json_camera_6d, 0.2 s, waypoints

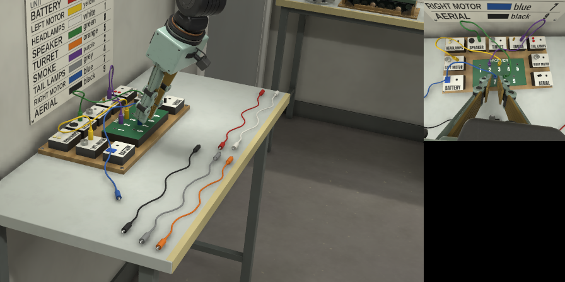R -162 -76 1740, -41 71 57, 49 -35 80, 21. Camera 1577, 8 -89 -44
{"arm": {"position": [-0.162, -0.076, 1.740], "rotation": [-0.768, -0.606, 0.208, 0.493, -0.352, 0.796], "gripper": 0.021}}

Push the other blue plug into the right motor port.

{"arm": {"position": [-0.153, -0.104, 1.714], "rotation": [-0.767, -0.598, 0.231, 0.508, -0.347, 0.788], "gripper": 0.025}}
